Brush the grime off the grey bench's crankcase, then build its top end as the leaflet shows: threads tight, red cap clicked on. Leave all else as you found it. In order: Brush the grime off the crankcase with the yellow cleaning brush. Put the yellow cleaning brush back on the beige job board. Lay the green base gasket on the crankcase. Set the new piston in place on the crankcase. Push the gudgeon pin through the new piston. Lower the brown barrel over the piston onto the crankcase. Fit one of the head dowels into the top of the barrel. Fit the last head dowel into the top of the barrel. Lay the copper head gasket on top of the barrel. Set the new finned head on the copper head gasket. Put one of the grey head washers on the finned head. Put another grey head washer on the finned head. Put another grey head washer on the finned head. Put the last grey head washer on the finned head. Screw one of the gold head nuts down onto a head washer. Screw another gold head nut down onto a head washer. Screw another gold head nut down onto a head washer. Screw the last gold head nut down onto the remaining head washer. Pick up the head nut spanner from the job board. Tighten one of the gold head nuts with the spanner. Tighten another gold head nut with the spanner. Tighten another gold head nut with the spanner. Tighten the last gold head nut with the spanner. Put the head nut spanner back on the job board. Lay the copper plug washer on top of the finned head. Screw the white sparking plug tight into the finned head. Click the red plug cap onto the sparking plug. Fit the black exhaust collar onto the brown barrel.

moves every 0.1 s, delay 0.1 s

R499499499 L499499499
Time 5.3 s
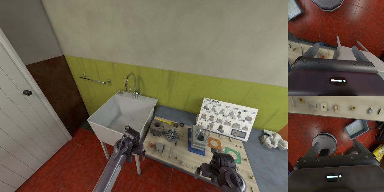C536 R587684305500600500598500478110e554632222 L484680335500600500402500522110e450632251 E513535

E490504
E465515
L500500499 E432529
E405541
E394545
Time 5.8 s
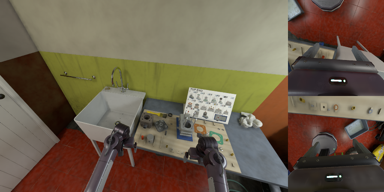C542 R566681325500600500600500502110e554630235 L459678329500600500400500498110e447630240 E499541

E403541
E431529
hold
hold
hold
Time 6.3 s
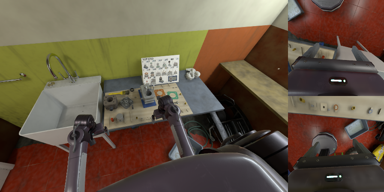C550 R528678344500600500593500537110e548627256 L427675310500600500407500463110e446627222 E478550

hold
hold
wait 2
R500498500502500501500
R500496500503500501500
R500494500506500502500
